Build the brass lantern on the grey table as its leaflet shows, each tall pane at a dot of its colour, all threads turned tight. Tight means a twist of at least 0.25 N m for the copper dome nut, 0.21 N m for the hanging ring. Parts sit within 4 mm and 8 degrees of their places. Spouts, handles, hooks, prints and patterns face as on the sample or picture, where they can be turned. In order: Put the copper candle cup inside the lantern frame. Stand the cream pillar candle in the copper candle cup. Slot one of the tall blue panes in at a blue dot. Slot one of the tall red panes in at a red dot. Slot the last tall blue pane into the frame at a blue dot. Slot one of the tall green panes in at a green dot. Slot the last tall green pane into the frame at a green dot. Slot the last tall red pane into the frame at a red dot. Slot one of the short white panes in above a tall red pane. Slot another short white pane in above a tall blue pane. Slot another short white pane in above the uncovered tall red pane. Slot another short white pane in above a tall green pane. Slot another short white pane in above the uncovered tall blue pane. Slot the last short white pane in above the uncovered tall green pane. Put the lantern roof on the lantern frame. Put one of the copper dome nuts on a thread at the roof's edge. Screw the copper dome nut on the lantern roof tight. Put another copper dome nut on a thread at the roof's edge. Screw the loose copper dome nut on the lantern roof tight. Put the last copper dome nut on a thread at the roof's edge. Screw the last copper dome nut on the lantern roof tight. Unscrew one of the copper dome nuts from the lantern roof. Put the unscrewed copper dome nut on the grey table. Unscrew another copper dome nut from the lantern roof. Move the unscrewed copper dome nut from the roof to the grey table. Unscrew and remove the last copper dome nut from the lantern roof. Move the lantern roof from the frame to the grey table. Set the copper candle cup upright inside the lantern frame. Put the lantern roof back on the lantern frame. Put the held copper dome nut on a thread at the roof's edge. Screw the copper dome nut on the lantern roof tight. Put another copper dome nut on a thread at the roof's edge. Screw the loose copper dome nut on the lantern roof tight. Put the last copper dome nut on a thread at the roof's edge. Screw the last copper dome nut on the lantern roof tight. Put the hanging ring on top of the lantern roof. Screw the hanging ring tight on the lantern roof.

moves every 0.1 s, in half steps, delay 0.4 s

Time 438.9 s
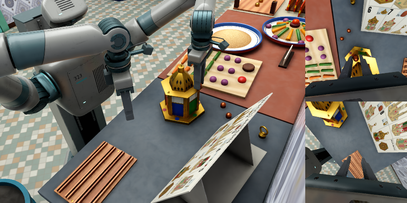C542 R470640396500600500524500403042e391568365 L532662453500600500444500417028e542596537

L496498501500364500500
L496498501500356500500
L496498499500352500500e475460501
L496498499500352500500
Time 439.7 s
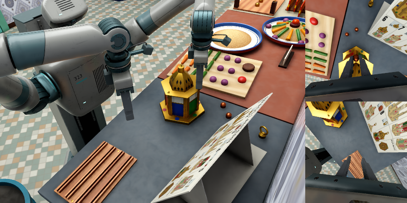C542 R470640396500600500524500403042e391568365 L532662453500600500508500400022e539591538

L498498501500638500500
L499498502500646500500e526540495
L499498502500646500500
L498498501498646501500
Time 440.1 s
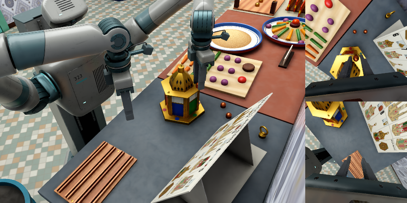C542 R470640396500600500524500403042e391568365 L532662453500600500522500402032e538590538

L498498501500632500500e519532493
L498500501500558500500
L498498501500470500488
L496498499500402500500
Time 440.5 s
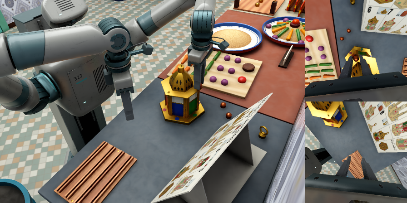C542 R470640396500600500524500403042e391568365 L532662453500600500444500417027e542596537

L496498499500372500500e482466501
L496498499500364500500
L498498499500362500500
L498498501500362500500
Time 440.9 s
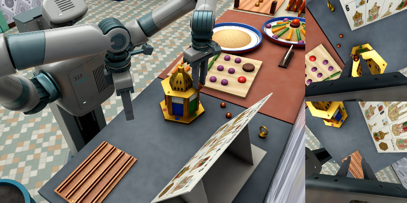C542 R470640396500600500524500403042e391568365 L532662453499600500424500435022e544599537

L498498501500370500500e477462498
L498498501500406500500
hold
hold
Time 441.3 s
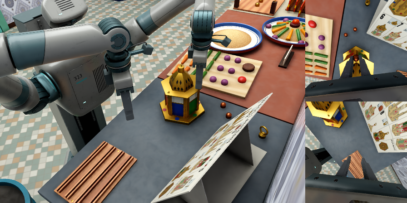C542 R470640396500600500524500403042e391568365 L532662453499600500490500400022e541594538

hold
hold
hold
L498498499500542500510
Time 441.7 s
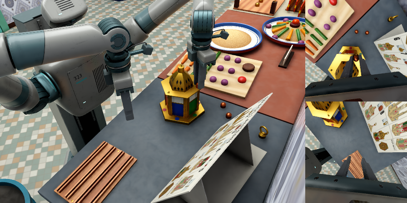C542 R470640396500600500524500403042e391568365 L532662453500600499539500408022e538589538

L496496499500586500505
L498496501500622500500
L498498501500634500500e523536493
L498498501499636498500
L498498501499636498500
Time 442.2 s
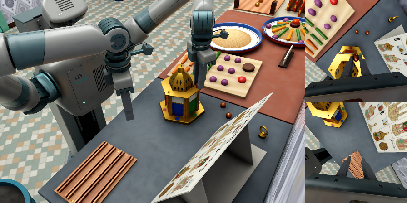C542 R470640396500600500524500403042e391568365 L532662453500600499536500407032e538589538

L496498501500636500500
L498498501500622500500e517532493
L498500501500548500500
L498498501500460500489
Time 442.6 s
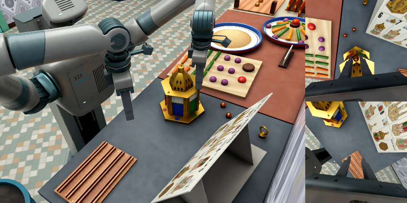C542 R470640396500600500524500403042e391568365 L532662453500600500457500410027e542596537

L496496501500392500500e484472502
L496496501500362500500
L496496501500354500500
L496496501500354500500e477460500
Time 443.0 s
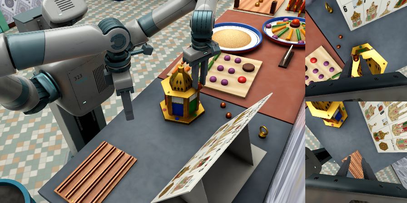C542 R470640396500600500524500403042e391568365 L532662453500600500415500447027e544600537

L496496499500354500500
L496496499500368500500
L496496499500446500500e489482497
L496496499500536500510
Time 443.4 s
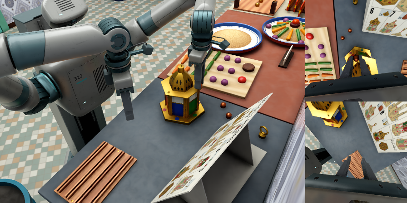C542 R470640396500600500524500403042e391568365 L532662453500600500467500406022e541595538

L496496499500606500505
L498498501500636500500e526538495
L499500502500644500500
L498500501500646500500
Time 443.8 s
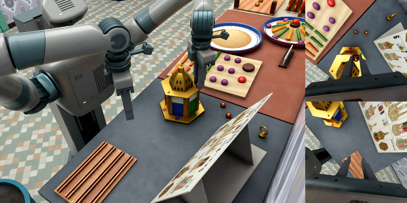C542 R470640396500600500524500403042e391568365 L532662453500600500537500407022e538589538

L498498501500648500500e523540493
L498498501500632500500
L498498501500554500500
L496498501500464500488e496492499
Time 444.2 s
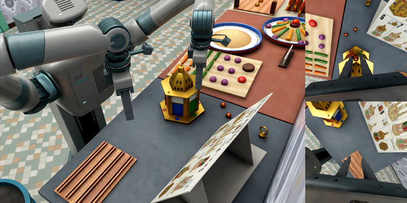C542 R470640396500600500524500403042e391568365 L532662453500600500472500404027e541594537

L498498501500394500500
L496498499500364500500e480462502
L496498499500354500500
L496498499500354500500
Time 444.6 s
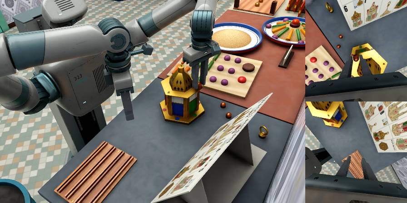C542 R470640396500600500524500403042e391568365 L532662453500600500417500444027e544599537

L496498499500352500504e475460499
L496498501500368500500
L496498499500446500500
L496498499500536500510
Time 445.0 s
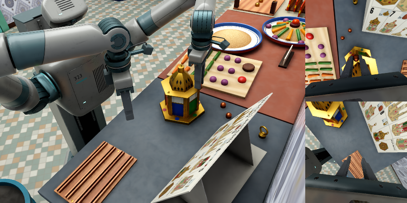C542 R470640396500600500524500403042e391568365 L532662453500600500467500406023e541595537

L496498499500608500505e519530495
L498498501500636500500
L499498502500644500500
L498498501500646500500e523538493
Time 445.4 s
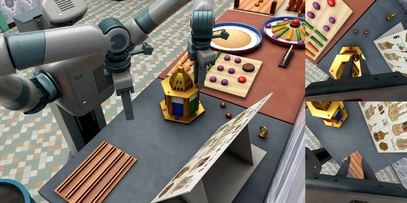C542 R470640396500600500524500403042e391568365 L532662453500600500537500407023e538589538

L498498501500646500500
L498498501500632500500
L498498501500558500500
L498498501500470500488e496492501
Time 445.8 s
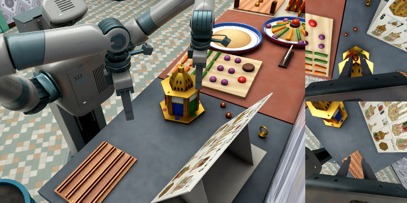C542 R470640396500600500524500403042e390568365 L532662453500600500462500407028e542596537

L498498501500402500500
L498498501500372500500
L496498499500364500500e480464502
L496498499500364500500
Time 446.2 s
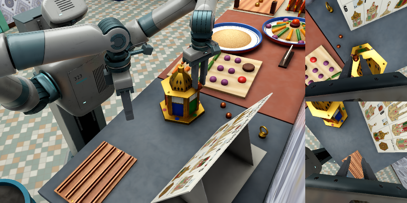C542 R470640396500600500524500403042e391568365 L532662453500600500416500445028e544600537

L496498499500364500500
L496498499500370500500
L496498501500406500500
L496498501500448500500
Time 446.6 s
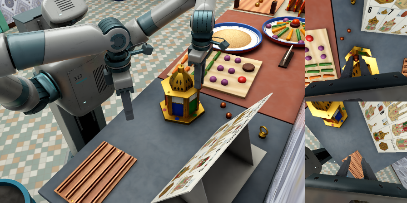C542 R470640396500600500524500403042e391568365 L532662453499600500471500404022e541594537

hold
hold
hold
hold
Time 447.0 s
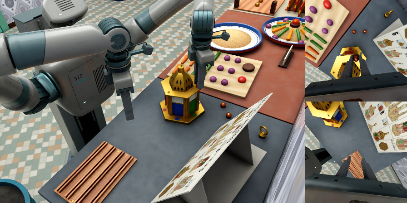C542 R470640396500600500524500403042e391568365 L532662453500600500533500405022e538590538

L496498499500544500510e507506494
L496496499500588500506
L498496499500622500500
L500498500500634500500
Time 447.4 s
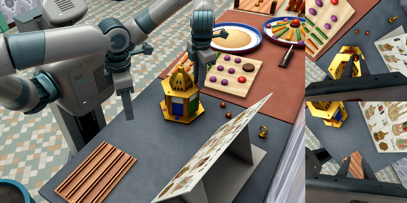C542 R470640396500600500524500403042e391568365 L532662453500600500540500409022e538590538

L500500500500636500500e521536494
L499500502500636500500
L496498501500636500500
L496498501500622500500
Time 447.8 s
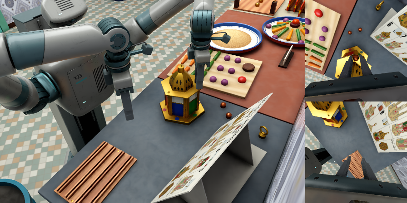C542 R470640396500600500524500403042e391568365 L532662453499600500485500401028e541594537

L498498501500548500500e507512496
L498498501500460500488
L498498501500392500500
L496496501499362498500e480464504
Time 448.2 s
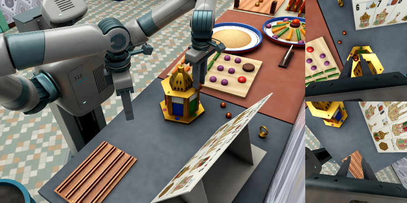C542 R470640396500600500524500403042e391568365 L532662453499600500426500432028e543598537

L496498501500354500500
L496498501500352500500e473456501
L496498499500354500500
L496498499500368500500
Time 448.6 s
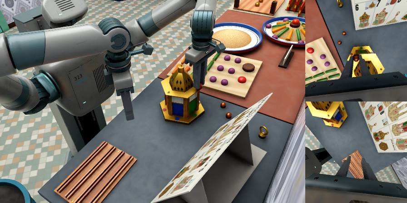C542 R470640396500600500524500403042e391568365 L532662453499600500439500421022e543598537

L496498499500446500500
L496498499500536500510
L496498499500606500505e519530495
L498498501500636500500
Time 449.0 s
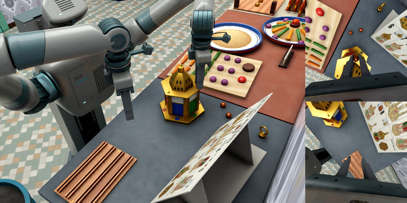C542 R470640396500600500524500403042e391568365 L532662453500600500518500402022e539591538

L498498501500644500500
L499498502500646500500e523538493
L498498501500648500500
L498498501498632501500
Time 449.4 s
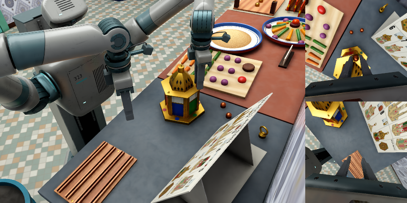C542 R470640396500600500524500403042e391568365 L532662453500600500492500400027e540593537

L498498501500554500500
L498498501500464500489e496490499
L498498501500392500500
L496498501500364500500
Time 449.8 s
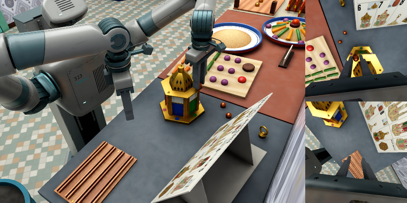C542 R470640396500600500524500403042e391568365 L532662453500600500422500438027e544599537

L496498501500356500500e478462502
L496498501500354500493
L496498499500352500500
L496498499500368500504e476462496
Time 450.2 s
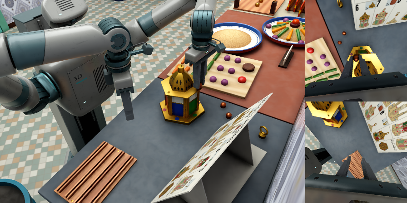C542 R470640396500600500524500403042e391568365 L532662453500600500448500415023e543597537

L496498499500446500500
L496498499500536500510
L496498499500606500505
L498498501500636500500e525538493
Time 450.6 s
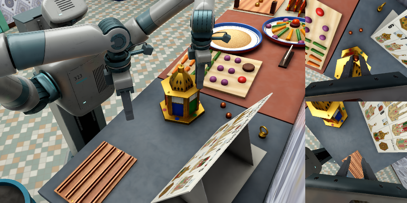C542 R470640396500600500524500403042e391568365 L532662453500600500527500404023e539590538

L501498502500644500500
L499498502500646500500
L498498501500648500500e521536492
L498498501500632500500
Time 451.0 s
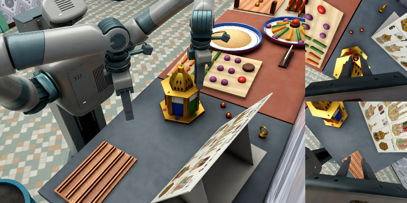C542 R470640396500600500524500403042e391568365 L532662453500600500503500400028e540592538

L498498501500558500500
L498500501500470500488
L498498501500402500500e488476501
L496498501500372500500
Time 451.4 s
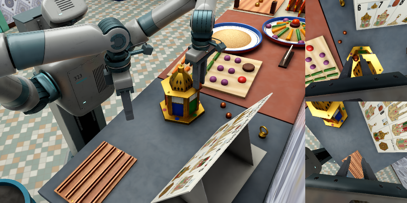C542 R470640396500600500524500403042e391568365 L532662453499600500428500431028e543598537

L496498501500364500500
L496498501500364500500e477464500
L496498499500364500500
L496498499500370500500
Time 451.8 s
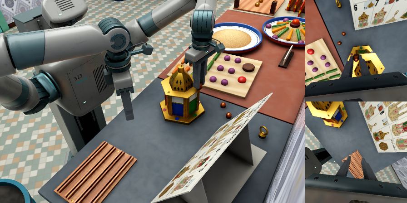C542 R470640396500600500524500403042e391568365 L532662453499600500437500423022e544599537

L496498499500406500500
L496498499500448500500
hold
hold
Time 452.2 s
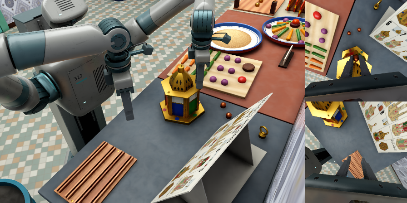C542 R470640396500600500524500403042e391568365 L532662453500600500518500402022e539591538

hold
hold
L496498499500544500510
L496498499500588500505e515522494
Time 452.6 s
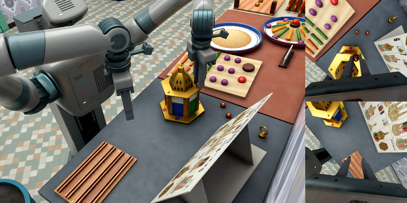C542 R470640396500600500524500403042e391568365 L532662453500600500540500409022e538590538

L496498499500624500500
L498498501500634500500
L498498501500636500500e523536493
L501498502500636500500
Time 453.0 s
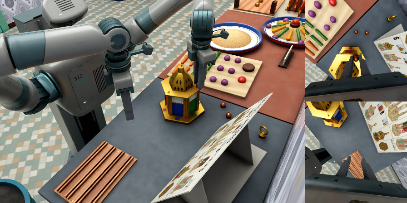C542 R470640396500600500524500403042e391568365 L532662453500600500523500403027e539591538

L498498501500636500500
L498498501500622500500e517530493
L498498501500548500500
L498498501500460500489
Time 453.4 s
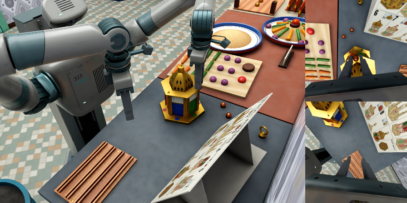C542 R470640396500600500524500403042e390568365 L532662453500600500449500414027e542597537

L496498501500392500500e486474502
L496498501500362500500
L496498499500356500500
L496498499500354500500e477460500
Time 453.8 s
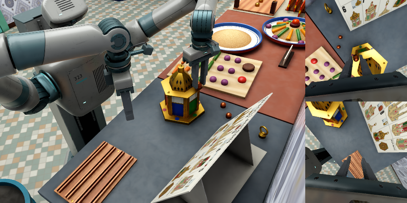C542 R470640396500600500524500403042e391568365 L532662453500600500420500440025e544600537

L496498499500354500493
L496498499500368500504
L496498501500446500500
L496498499500536500510e507510496
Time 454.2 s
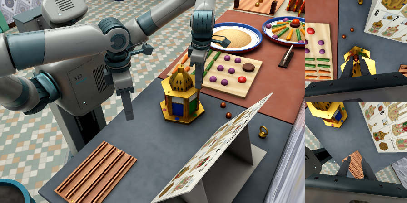C542 R470640396500600500524500403042e391568365 L532662453499600500477500403022e542596537

L496498499500606500505
L498498501500636500500
L500498500500644500500e523538493
L501498502499646498500
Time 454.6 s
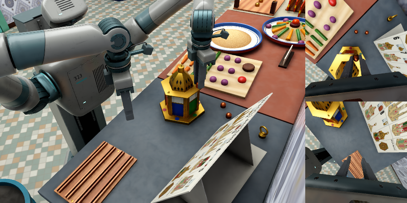C542 R470640396500600500524500403042e391568365 L532662453500600500535500406032e538590538

L498498501500648500500
L496498501500632500500e519534493
L498500501500554500500
L498498501500464500488
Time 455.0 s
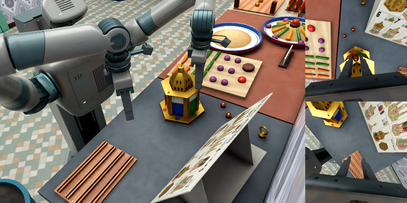C542 R470640396500600500524500403042e391568365 L532662453499600500453500412027e542596537

L498498501500392500500e486472502
L496498501500364500500
L496498501500354500500
L496498501500354500500e477462500
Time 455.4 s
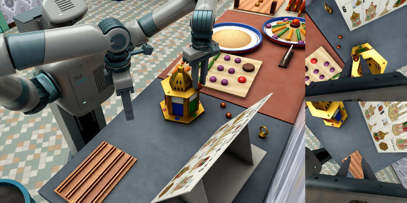C542 R470640396500600500524500403042e391568365 L532662453500600500417500444026e544600536

L496498499500354500500
L496498499500368500500
L496498499500446500500
L496498499500536500510e505508495
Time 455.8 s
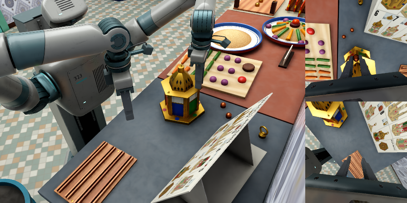C542 R470640396500600500524500403042e391568365 L532662453500600500477500403023e542596538

L496498499500608500505
L498498501500638500500
L498498501500644500500e525540493
L499498502500646500500
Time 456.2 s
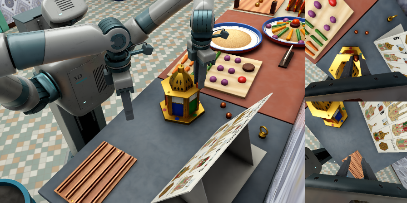C542 R470640396500600500524500403042e391568365 L532662453500600500530500404033e539591538

L498498501500646500500
L498498501500632500500e519532493
L498498501500556500500
L498498501500470500488
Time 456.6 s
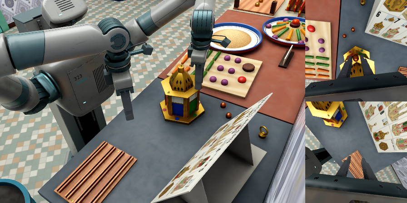C542 R470640396500600500524500403042e390568365 L532662453500600500462500408033e542595537

L496498501500402500500e486474502
L496498501500372500500
L496498501500364500500
L496498501500362500500
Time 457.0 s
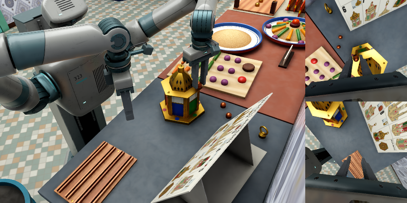C542 R470640396500600500524500403042e391568365 L532662453500600500420500441022e544600537

L496498499500362500500e477462498
L496498499500370500500
L496498499500406500500
hold
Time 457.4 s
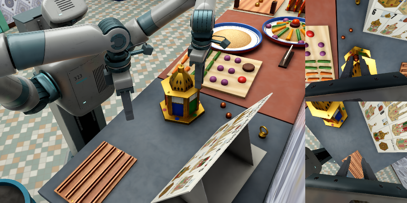C542 R470640396500600500524500403042e391568365 L532662453500600500471500404022e542596537

L496498499500482500500
hold
hold
hold
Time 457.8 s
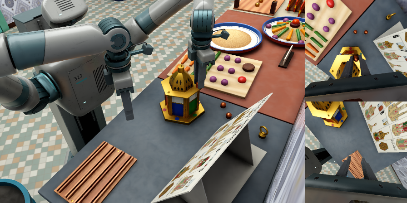C542 R470640396500600500524500403042e391568365 L532662453500600500538500408022e538590538

L496498499500544500510
L496498499500588500505
L498498501500624500500e523534493
L498498501500634500500
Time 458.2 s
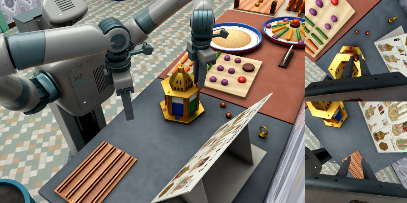C542 R470640396500600500524500403042e391568365 L532662453500600500540500409022e538590538

L498498501500636500500
L498498501500636500500e521536494
L498498501500636500500
L498498501500622500500
